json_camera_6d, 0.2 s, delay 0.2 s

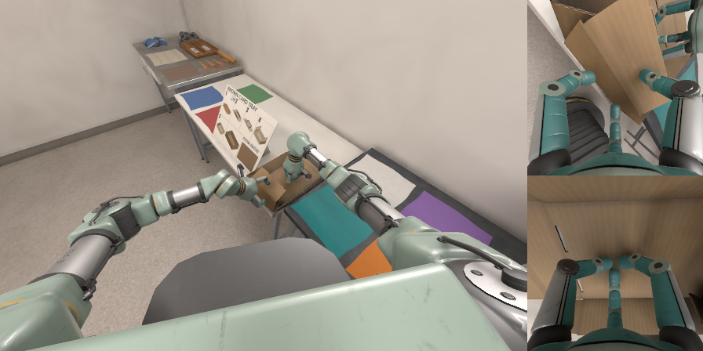R 133 15 862, -1 61 80, -99 9 -7, 11, tips 0 -13 141, 12 6 142, -12 6 142. L -13 69 754, 49 17 85, 61 -76 -20, 68, tips 0 47 146, 35 -20 146, -35 -20 146. Base. Head -10 52. Camera 1502, 0 -61 -79
{"right": {"position": [0.133, 0.015, 0.862], "rotation": [0.112, 0.791, -0.601, -0.994, 0.085, -0.072], "gripper": 0.011, "thumb": [0.000, -0.013, 0.141], "index": [0.012, 0.006, 0.142], "middle": [-0.012, 0.006, 0.142]}, "left": {"position": [-0.013, 0.069, 0.754], "rotation": [-0.618, -0.620, 0.482, 0.614, -0.765, -0.196], "gripper": 0.068, "thumb": [0.000, 0.047, 0.146], "index": [0.035, -0.020, 0.146], "middle": [-0.035, -0.020, 0.146]}, "base": [0.000, 0.000, 0.000], "head": [-0.175, 0.908]}

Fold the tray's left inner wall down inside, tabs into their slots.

{"right": {"position": [0.134, 0.028, 0.871], "rotation": [0.112, 0.783, -0.611, -0.994, 0.085, -0.073], "gripper": 0.027, "thumb": [0.000, -0.022, 0.146], "index": [0.019, 0.010, 0.146], "middle": [-0.018, 0.010, 0.146]}, "left": {"position": [-0.008, 0.068, 0.762], "rotation": [-0.625, -0.618, 0.477, 0.670, -0.738, -0.079], "gripper": 0.078, "thumb": [0.000, 0.049, 0.147], "index": [0.039, -0.023, 0.147], "middle": [-0.039, -0.023, 0.147]}, "base": [0.000, 0.000, 0.000], "head": [-0.175, 0.908]}
